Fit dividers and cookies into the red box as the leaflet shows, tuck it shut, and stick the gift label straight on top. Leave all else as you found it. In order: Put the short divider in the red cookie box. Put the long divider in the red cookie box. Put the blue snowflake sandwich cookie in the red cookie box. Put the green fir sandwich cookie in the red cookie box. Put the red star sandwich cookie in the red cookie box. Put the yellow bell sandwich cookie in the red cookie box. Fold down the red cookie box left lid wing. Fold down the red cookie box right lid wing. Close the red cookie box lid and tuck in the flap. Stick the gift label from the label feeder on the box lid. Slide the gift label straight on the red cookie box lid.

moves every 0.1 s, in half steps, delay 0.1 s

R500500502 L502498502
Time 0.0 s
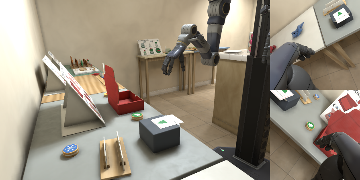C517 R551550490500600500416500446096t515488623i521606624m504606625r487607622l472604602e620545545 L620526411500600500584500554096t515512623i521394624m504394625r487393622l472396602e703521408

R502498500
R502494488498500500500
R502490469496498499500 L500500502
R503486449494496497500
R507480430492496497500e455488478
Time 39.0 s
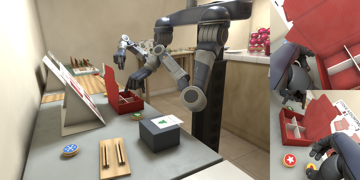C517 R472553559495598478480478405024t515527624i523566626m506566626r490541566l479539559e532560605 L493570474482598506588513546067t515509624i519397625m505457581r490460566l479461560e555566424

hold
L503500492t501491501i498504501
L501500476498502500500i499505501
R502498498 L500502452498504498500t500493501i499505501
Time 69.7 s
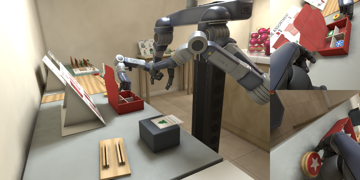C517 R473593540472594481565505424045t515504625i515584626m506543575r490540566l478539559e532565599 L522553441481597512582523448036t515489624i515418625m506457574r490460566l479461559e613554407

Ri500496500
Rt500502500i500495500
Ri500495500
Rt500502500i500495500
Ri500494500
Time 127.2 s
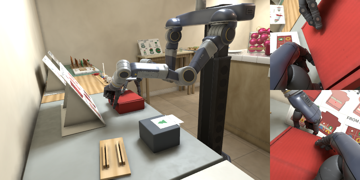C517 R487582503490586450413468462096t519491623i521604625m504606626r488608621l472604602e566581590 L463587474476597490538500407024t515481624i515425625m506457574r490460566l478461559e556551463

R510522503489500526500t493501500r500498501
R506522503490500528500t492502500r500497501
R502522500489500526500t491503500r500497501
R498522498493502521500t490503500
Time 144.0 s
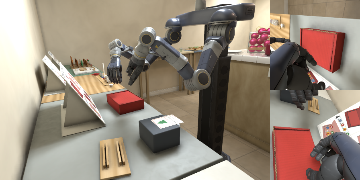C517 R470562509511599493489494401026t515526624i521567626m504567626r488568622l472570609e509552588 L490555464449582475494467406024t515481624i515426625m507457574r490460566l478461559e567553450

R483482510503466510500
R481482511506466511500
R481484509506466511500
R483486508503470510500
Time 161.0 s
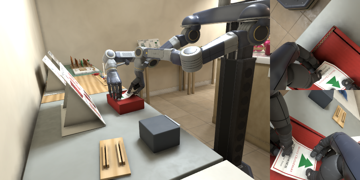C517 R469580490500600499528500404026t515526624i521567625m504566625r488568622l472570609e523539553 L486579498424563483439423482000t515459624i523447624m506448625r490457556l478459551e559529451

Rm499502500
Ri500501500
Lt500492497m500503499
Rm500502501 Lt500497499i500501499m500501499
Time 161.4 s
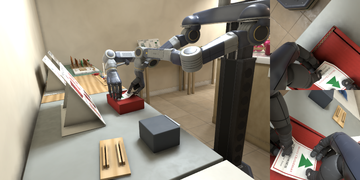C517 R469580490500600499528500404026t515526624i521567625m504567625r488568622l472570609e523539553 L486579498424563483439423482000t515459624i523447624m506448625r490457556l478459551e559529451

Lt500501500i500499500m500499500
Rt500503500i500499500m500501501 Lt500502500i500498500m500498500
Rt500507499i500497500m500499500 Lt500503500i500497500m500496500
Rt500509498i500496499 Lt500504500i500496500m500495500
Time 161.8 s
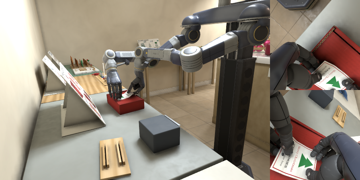C517 R469580490500600500528500404026t515526624i521567625m504567625r488568622l472570609e523539553 L486579498424563483439423482000t515461625i523445624m506447625r490457556l478459551e559529451

Rm500498500 Lt500507500i500493501m500491500r500502504l500501501
Rt500503499 Li500495501m500490500r500501503l501502505
Rt500498501i500499501 Li500498501m500489501r500502507l500501504
Rt499492502i500503501m500503501 Lr500500504l500501503
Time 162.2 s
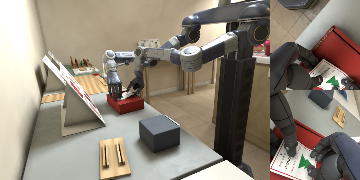C517 R469580489500600499529499404016t516534622i521565624m504565624r488568622l472570609e523540553 L485578497424563483440422482011t515467624i523439625m506443623r490458559l478460554e559529451

Rt499491502i500504501 Lm501489502r500500504l500500502
Rt499491502m500504502 L506502501m501489503r500500502
Rt499490502i500504501 L506500501m501489503r500500502l501500502
Rt499488502i499505501m501504502 Lm501489503r500500502
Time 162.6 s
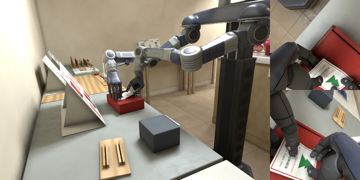C517 R469580489500600499528499404020t515531623i521566625m504566625r488568622l472570609e523540553 L485578497424563483440422482013t515468624i523439626m506440624r490459564l478460557e559528451

R503512504t499488502 L504500501m501490503r500500502l500500502
Lr500501501l500500502
Rt499490502i500503502m500504502 Lr500501501
L506502501i500499500
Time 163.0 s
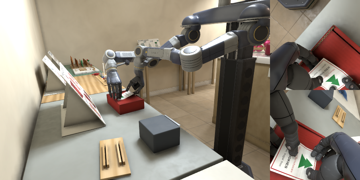C517 R469580489499600499528499404025t515527624i520568625m505566625r488568622l472570609e523540553 L485577497424563483440422482015t515468624i523439626m507437625r490459566l478461559e559528451

Ri501502501 L508502501
L508504503m500494502
Rt500495500m499503501 L510504503
Rt500496500 L513504504m500495502
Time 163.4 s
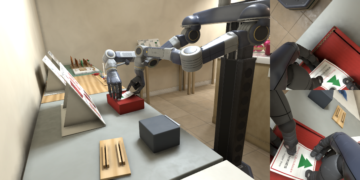C517 R469579489499600499528500404030t515523625i521568626m504568626r488568622l472570609e523539553 L487577498424563483440422482016t515468624i523438626m507436626r490460566l478461559e559528450

L513504504m500496502
Rt500498500i500502500 L511504505
Rt500499500 L511502507m500497501
Ri500501500 L513502506
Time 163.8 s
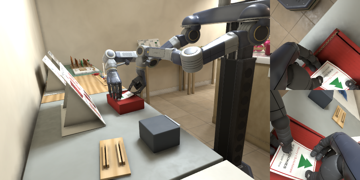C517 R469579489499600499528499404030t515523625i521568626m504568625r488568622l472570609e523539553 L489577499424563483439423482016t515468624i523438626m506436627r490460566l478461559e560529450

Rt500501500m500503501 L511502505m499500500
L510500503m500501500
L508500503m500503499
Rt500502500 L506500503m500504499
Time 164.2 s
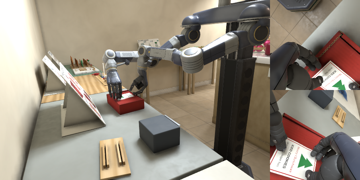C517 R469579489499600499528499404030t515523625i521569626m504568625r488568622l472570609e523539553 L491577500424563483439423482016t515468624i523438626m506435627r490460566l478461559e560530450

Ri500499500m500502501 L506500501m500503499
Rt500503500 Lm500502499
Rt500503500i500499499m500501501
Rt500504500i500498499
L500500500
Rt500505499 Lt500504500i500496500m500496500
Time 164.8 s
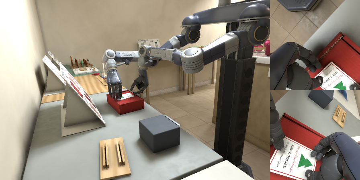C517 R469579490499600500528500404029t515524625i521567625m504569625r488568622l472570609e523539553 L492578500424563483439423482015t515468624i523438626m506439625r490460566l478461559e560530450

R504508503 L504496499t500512500i500488500m500487500e497492496
R506502503t500505499m500500501 L512492496t500517500i500483500m500483500
R515494508m500499501 L520486487i500485500
R524488513t500499500 L531478478i501486500m500493500
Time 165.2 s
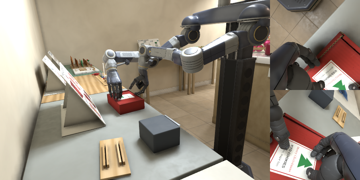C517 R470579490500600500528500404024t515528624i521567625m504568626r488568622l472570609e523541554 L493576499424563483439423482043t515483625i523427625m506423625r490460566l478461559e560529447

R532490514m499500500 L537470459i501488500
R536498515t500498500m500499499 L539464440500502500500i501495500
R528506510 L537466427500508500500i500501500
R517512506 L532470419500514500500i500504500
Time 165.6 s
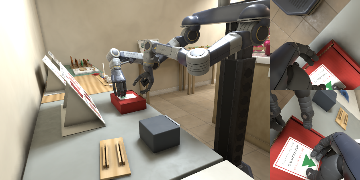C517 R476578493500600500528500404025t515527624i521567625m504567626r488568622l472570609e526545558 L500570490424563484439422483052t515486624i524417625m506421625r490460566l478461559e563530438

R508512503 L528478420500520498500
R506506501 L523486428500522500500e539498432
R506500503 L517490447500518500500e532498449
R511494505m500501501 L510494466500512500500
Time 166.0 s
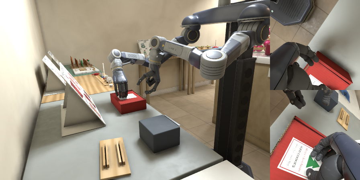C517 R477580494499600500528500404025t514527624i521567625m504566625r488568622l472570609e528548559 L505566474422563496437422492050t515486624i524420625m506421625r490460566l478461559e571531422

R522490511 L504498485500506500500
R530488514e511512521 L501498496
R532496516
R528506512
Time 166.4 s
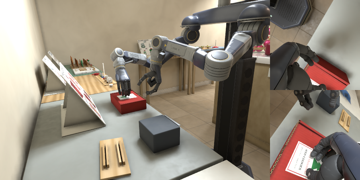C517 R482578496500600500528500404026t515526624i521567625m504568626r488568622l472570609e529550562 L506565471422563499437423494050t515486624i524420625m506421625r490460566l478461559e574531417

R519514508
R510512503
hold
R504498503m500501500
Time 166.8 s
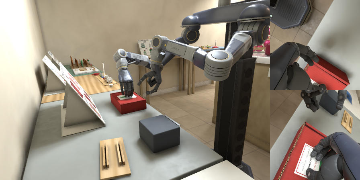C517 R485580497499600500528500404025t515526624i521567625m504567625r488568622l472570609e532553565 L506565471422563499437423494050t515486624i524420625m506421625r490460566l478461559e574531417

R505482505
R502464512500502500500
R500450528500506500500
R498444549500512500500
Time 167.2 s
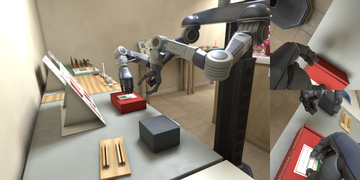C517 R485573501500600500526500403026t515526624i521567625m504568625r488568622l472570609e531552567 L506565471422563499437423494050t515486624i524420625m506421625r490460566l478461559e574531418

R495444571500516500500
R493448586500520500500
R492448592500520500500
R492450590502520500500e503482550
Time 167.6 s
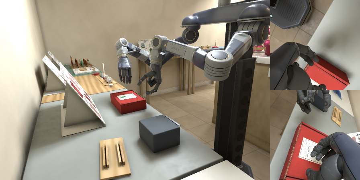C517 R483562518499600499512500401026t515526624i521567625m504568625r488568622l472570609e533551575 L506565471422563499437423494050t515486624i524420625m506421625r490460566l478461559e574531417

R491452586502520498500e500468564
R492454580500518498500e504460572
R496466559500514500500e505468554
R499478536502508500500e502478534
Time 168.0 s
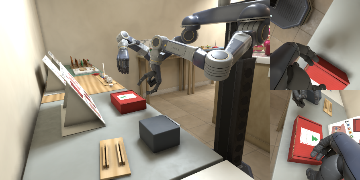C517 R481552535500600500499500400026t515526624i521567625m504568625r488568622l472570609e534545589 L506565471422563499437423494050t515486624i524420625m506421625r490460566l478461559e574531417

R500490516502504500500e500488516
R501496504
hold
hold
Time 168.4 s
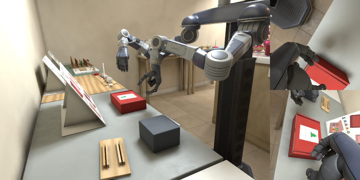C517 R481551538500600501497501400026t515526624i521567625m504568625r488568622l472570609e534543591 L506565471422563499437423494050t515486624i524420625m506421625r490460566l478461559e574531417

hold
hold
hold
hold
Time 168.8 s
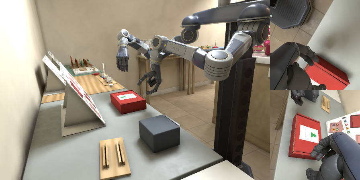C517 R481551538500600501497501400026t515526624i521567625m504568625r488568622l472570609e534543591 L506565471422563499437423494050t515486624i524420625m506421625r490460566l478461559e574531417

hold
hold
hold
hold
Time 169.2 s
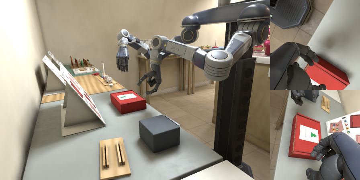C517 R481551538500600501497501400026t515526624i521567625m504568625r488568622l472570609e534543591 L506565471422563499437423494050t515486624i524420625m506421625r490460566l478461559e574531418

done
